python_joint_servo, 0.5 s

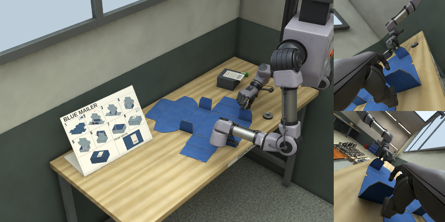R joints -21 12 111 75 -72 -81, 295 -125 64, 12 45 -88, 24 85 47, 29, tips 15 16 108, 24 76 110, 5 44 74, -11 40 66, -27 37 60. L joints -20 13 110 76 -72 -82, 298 128 63, 12 -45 -88, -22 85 -47, 29, tips 15 -16 108, 24 -76 109, 5 -44 75, -11 -40 67, -27 -37 59. Torso joints 595. Base. Camera -286 1792 1451, 39 -71 -58, -88 -48 -1
right.servo_j([-0.360, 0.214, 1.942, 1.310, -1.261, -1.414])
right.gripper.move(0.029)
right.move_thumb(0.015, 0.016, 0.108)
right.move_index(0.024, 0.076, 0.110)
right.move_middle(0.005, 0.044, 0.074)
right.move_ring(-0.011, 0.040, 0.066)
right.move_little(-0.027, 0.037, 0.060)
left.servo_j([-0.349, 0.223, 1.927, 1.323, -1.265, -1.429])
left.gripper.move(0.029)
left.move_thumb(0.015, -0.016, 0.108)
left.move_index(0.024, -0.076, 0.109)
left.move_middle(0.005, -0.044, 0.075)
left.move_ring(-0.011, -0.040, 0.067)
left.move_little(-0.027, -0.037, 0.059)
torso.move(0.595)
base.move(0.000, 0.000, 0.000)

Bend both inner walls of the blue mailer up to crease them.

right.servo_j([-0.308, 0.293, 1.940, 1.301, -1.325, -1.377])
right.move_index(0.023, 0.077, 0.110)
right.move_middle(0.005, 0.044, 0.075)
right.move_ring(-0.011, 0.041, 0.066)
right.move_little(-0.027, 0.037, 0.059)
left.servo_j([-0.308, 0.298, 1.940, 1.298, -1.328, -1.377])
left.move_index(0.023, -0.077, 0.109)
left.move_ring(-0.011, -0.040, 0.066)
left.move_little(-0.027, -0.037, 0.060)
